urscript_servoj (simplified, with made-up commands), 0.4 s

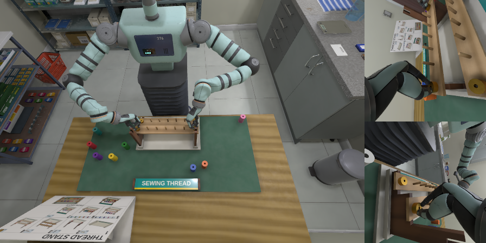R joints 51 51 -48 98 129 -79 -69, 444 -109 144, 31 28 -91, -61 79 4, 2, tips 11 29 105, 13 49 105, 5 37 62. L joints 38 64 -45 129 57 -74 35, 444 199 144, 34 25 -90, -65 76 -4, 0, tips 9 -31 103, 13 -50 106, 5 -37 62. Torso joints 330. Base. Camera 830 178 913, -48 -5 -88, -1 100 -5
right: servoj([0.8988, 0.8961, -0.8315, 1.7151, 2.2442, -1.3851, -1.2083])
right: rq_move(249)
right: set_thumb([0.011, 0.029, 0.105])
right: set_index([0.013, 0.049, 0.105])
right: set_middle([0.005, 0.037, 0.062])
left: servoj([0.6625, 1.1201, -0.7811, 2.2492, 0.9914, -1.2888, 0.6109])
left: rq_move(254)
left: set_thumb([0.009, -0.031, 0.103])
left: set_index([0.013, -0.050, 0.106])
left: set_middle([0.005, -0.037, 0.062])
set_torso([0.330])
set_base([0.000, 0.000, 0.0000])

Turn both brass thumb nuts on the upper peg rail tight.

right: servoj([0.8053, 0.9653, -0.8723, 2.1022, 1.2676, -1.0762, -0.0264])
right: set_thumb([0.014, 0.030, 0.105])
right: set_index([0.013, 0.050, 0.106])
right: set_middle([0.005, 0.036, 0.061])
left: servoj([0.7498, 1.2670, -0.8612, 1.9759, 1.9001, -0.8469, -0.8812])
left: rq_move(244)
left: set_thumb([0.015, -0.027, 0.104])
left: set_index([0.013, -0.048, 0.104])
set_torso([0.328])
set_base([0.000, 0.000, 0.0001])
